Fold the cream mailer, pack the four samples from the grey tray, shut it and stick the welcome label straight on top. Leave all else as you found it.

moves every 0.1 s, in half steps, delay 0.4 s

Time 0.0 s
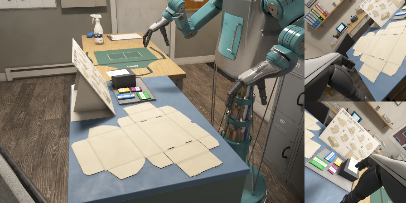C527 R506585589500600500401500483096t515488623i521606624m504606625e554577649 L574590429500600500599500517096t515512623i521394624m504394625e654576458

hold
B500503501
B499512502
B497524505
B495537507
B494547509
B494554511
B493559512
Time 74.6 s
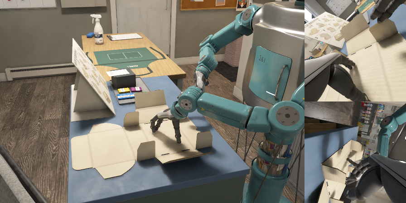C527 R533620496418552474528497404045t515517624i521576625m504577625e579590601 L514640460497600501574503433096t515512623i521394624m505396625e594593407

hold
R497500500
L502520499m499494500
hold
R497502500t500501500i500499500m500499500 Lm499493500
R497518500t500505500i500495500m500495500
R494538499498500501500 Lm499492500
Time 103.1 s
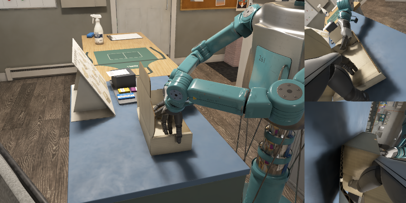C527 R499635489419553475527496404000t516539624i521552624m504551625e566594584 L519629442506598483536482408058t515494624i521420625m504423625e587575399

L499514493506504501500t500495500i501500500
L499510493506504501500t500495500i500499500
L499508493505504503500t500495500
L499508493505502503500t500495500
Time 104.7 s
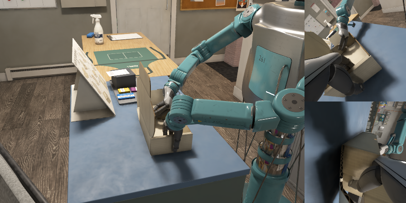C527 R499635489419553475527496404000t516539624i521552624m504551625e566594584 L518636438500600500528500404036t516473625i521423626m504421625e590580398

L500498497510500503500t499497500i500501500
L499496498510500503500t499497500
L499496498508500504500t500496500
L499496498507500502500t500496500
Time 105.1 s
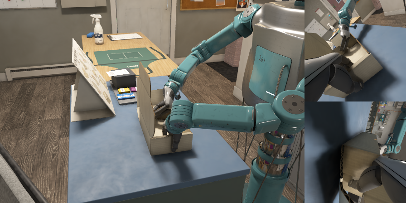C527 R499635489419553475527496404000t516539624i521552624m504551625e566594584 L518636438499600505528505404032t516468625i521423626m504421625e591581398

L499496498506500501500t500495498i500505499m500502500
Lt501485494i499513498m500506499
Lt503476489i499520496m500510498
Lt503475488i499518495
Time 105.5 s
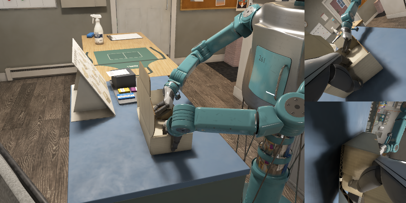C527 R499635489419553475527496404000t516539624i521552624m504551625e566594584 L518635437496599512528513405029t515465625i521422626m504421625e592583397

L499500506t503477490i500514496m500506499
hold
Li500510497m500503499
Rt501509497i499496499m501494497 Li499512497m500503499
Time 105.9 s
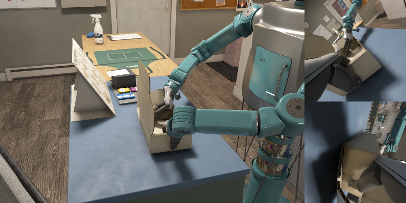C527 R499635489419553475527496404000t516539624i521553625m504550625e566593584 L518635437496599513528513405013t515458622i521432624m504428624e592583397

Rt499500500i500499500m500499500 Lt502482492
Rt500499500i500501500m500501500 Lm500503500
Rt500498500i500501500m500502500 Li500513496m500504499
Ri500502499m500502499 Lt503481491i500514496
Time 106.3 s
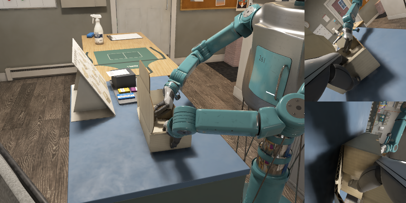C527 R499635489418552475527496404000t516539624i521553625m504550625e566594585 L518635437496599513528513405005t516453621i521435624m504432623e593583397

Rt501498500i500503500m500503500 Lm500505499
Rt500492500i500509500m500511500 Lt503480491
Rt500487500i500514501m500515501
Rt500484499i500518500m500519500 Lt503480490
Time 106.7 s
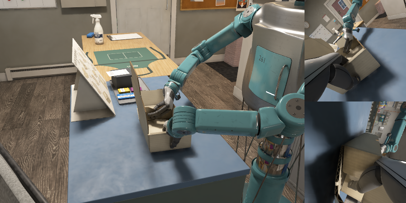C527 R500635489419553475527496404003t515536625i521555625m504553625e566594585 L518635437496599513528514405005t515453622i521435624m504433623e593583397

Rt500482500i500518500m500514500
Rt500482500i500518500m500516500
Rt500485500i500514500m500516500
Lm501505497
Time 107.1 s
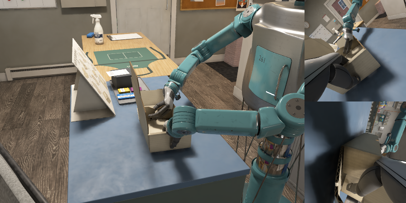C527 R500635489419553475527496404024t515527625i521566625m504565626e566593585 L518635437496599513528514405004t515453622i521435625m504433624e593583397

Rt500496500
hold
hold
hold
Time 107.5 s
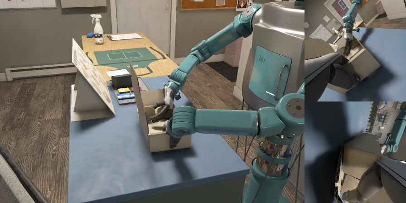C527 R500635489419553475527496404067t515505624i521588625m504587625e566593585 L518635437496599513528514405004t515453622i521435625m504433624e592583397

Lt502481491m500506498
R502494503497504500500
R511464504494510492500
R514444504490516485500 Lt502480491i499516495m500507498
R515448503489520476500
R517460502486522473500 Li500517494m500508497
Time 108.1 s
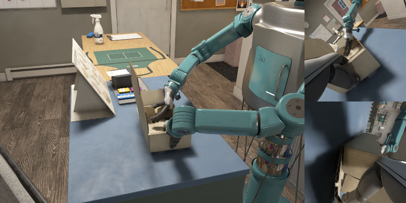C527 R500635489419553475527496404070t515504625i521589625m504589625e566593585 L518635437496599513528513405004t515453622i521435625m504433623e592583397

R516468500485522471500
R516472500485524471500
R516474498483524472500
R515478493482524474500
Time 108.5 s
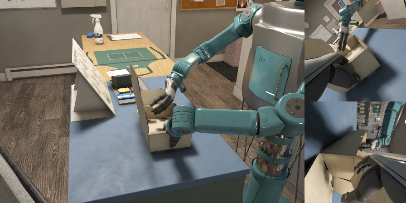C527 R503626490425563480514486402070t515504625i521589625m504589625e569595586 L518635437497599513528514405004t515453622i520435625m504433624e592583397

R512480493483524475500
R513484490481526476500
R513484490481526476500
R513486490480526478500
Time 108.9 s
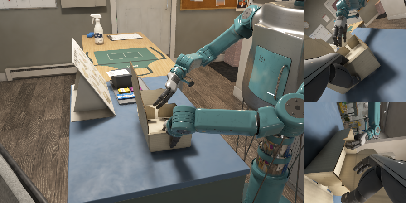C527 R507620490437576484491473404070t515504625i521589625m504589625e572600583 L518635437497599513528514405004t515453623i522435625m504433624e592583397

R513486490480526478500
R513488487480526478500 Lm500509496
R513486487480526478500
R511486489480526478500
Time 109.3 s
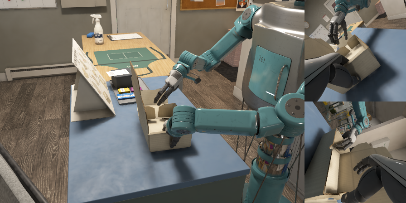C527 R510617488447583484471464411070t515504625i521589625m504589625e575604579 L518635437497599513528514405004t515453623i522435625m504433624e592583397

R513488490479526476500e514520466
R513488490479526476500e515518465
R513488490480526478500
R514488489480524478500
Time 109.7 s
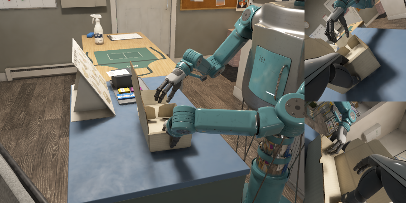C527 R513615486459589479447458426070t515504625i521589625m504589625e580611569 L518635437497599513528514405004t515453623i522435625m504433624e592583397

R513488490480524478500
R508490491485520481500
hold
R502498499499504498500 Lt502481491
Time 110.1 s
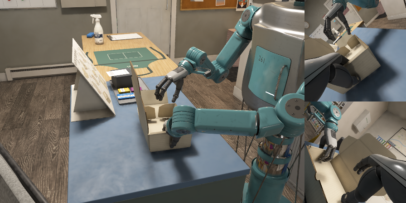C527 R516612483470591472428459444070t515504625i521589625m504589625e584615562 L518635437497599513528514405004t515453623i522435625m504433624e592583397

hold
hold
hold
hold
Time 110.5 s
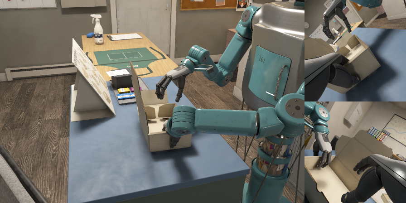C527 R518611482475591468420462454070t515504625i521589625m504589625e586616557 L518635437497599513528514405004t515453623i522435625m504433624e592583397

R502500499 Lm501510495
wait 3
Rt505503501i500504500m500501500
Rt531520499i501516497m500511501
Rt552545487i503535487m500532498
Rt549567468i504544477m500551485
Rt517575455i504534478m500544482
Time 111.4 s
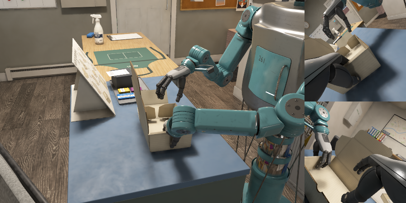C527 R518611482474591468420461454070t515504625i521589625m504589625e586616557 L518635437497599513528514405004t516453623i522435625m505433623e592583397

Rt488558461i503518485m500526484
Rt480532480i501508492m500511491
Rt490509496i499500500m500503497 Lt501482491i498516494
Rt496494505i493478518m500481512
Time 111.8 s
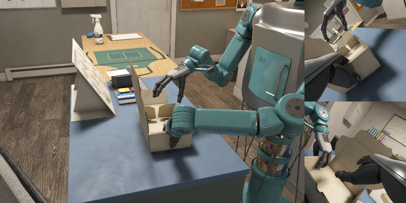C527 R518611482474591468420461454059t575558605i525631609m504632618e586616557 L518635437497599513528514405004t516453623i522435625m505433623e592583397

Rt494479512i491445530m500432517
Rt482467510i492420522m501403484
Rt468460501i498429507m502422457
Rt464456496i502456496m501465457
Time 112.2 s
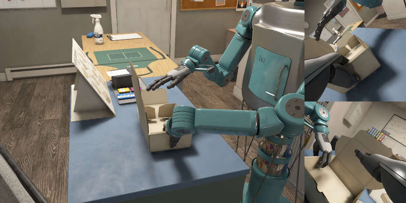C527 R518611482474591468420461454029t560601577i526640600m504648607e586616557 L518635437497599513528514405004t515453623i521435625m505434623e592583397

Rt468456494i501483497
Rt473459492i500491497
Rt473458490i499493498m501499498
R507502479500506497500t475460491i499494498m501499498e493498485
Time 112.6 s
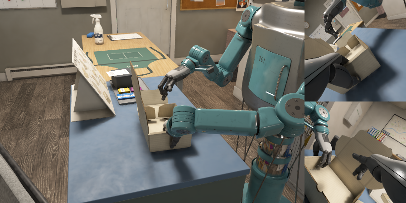C527 R518611482474591468420461454000t555589587i516566628m505551599e586616557 L518635437497599513527514405004t515453623i520436625m505434623e592583397

R518508445504520492500t474457489i498494498m500499498e479492458
R525510416506530488500t475457489m500500497e465484433
R528508406504534486500t477459490i497494498m500500498e458476421
R528510406504532489500t478459490e455468418
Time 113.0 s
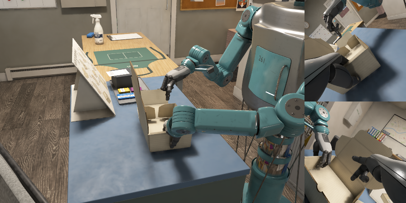C527 R518611482474591468420461454000t551587591i516556626m506544578e586616557 L518635437497599513527514405004t515453623i520436625m505434623e592583397

R527512405503528490500t477456489m500500499e465466413
R525514409502520493500t479458490i496495498e471464421 Lt502482492m500510495
R521516420t479457489e471462441
R515516435t480458490e472464461
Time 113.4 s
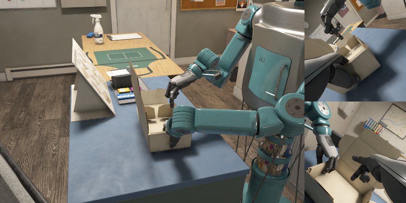C527 R522613467476594475410469469000t551587590i516556626m506543575e580613545 L518635437497599513528513405004t515453623i520436625m505434623e592583397

R510514449t478456488e478470472
R508510465499500498500t480458489e484480480
R503504485t480458489
Rt478456489
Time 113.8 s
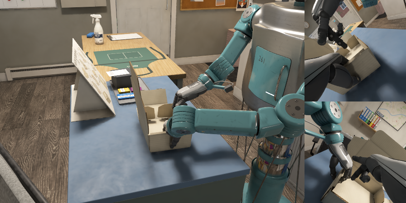C527 R528616447477596481405474482000t551587590i515557627m506543574e572604528 L518635437497599513528513405004t515454623i520436624m505434623e592583397

Rt478456488
Rt478456489
R498502501t480458490
R492510506500502500500t480458490e489494509
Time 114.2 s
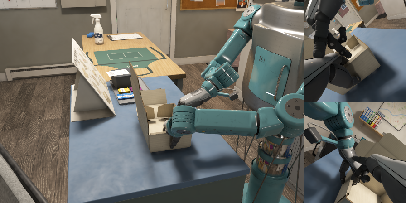C527 R529618441478596481405474482000t551587590i515557627m506543574e570601525 L518636437497599513528514405004t515454623i520436624m505434623e592583397

R486518511500504500500t478456488e480490516
R486518511t475451485e481490515
R493520508t473446481e487494510
R497522502t470446480e489494506
